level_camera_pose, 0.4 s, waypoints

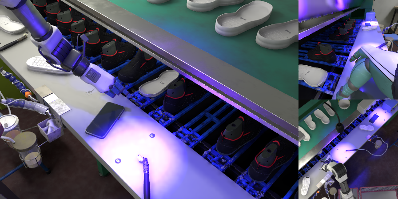R -106 656 766, 44 81 40, 68 0 -73, 65, tips 15 -8 124, 15 101 125, 6 44 74, -10 40 66. Camera 1552, 0 68 73, 100 0 0
R473664441544581540568500427065t500500500i500500500m500500500r500500500

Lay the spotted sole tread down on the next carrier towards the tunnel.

R472663440542582539568500427065
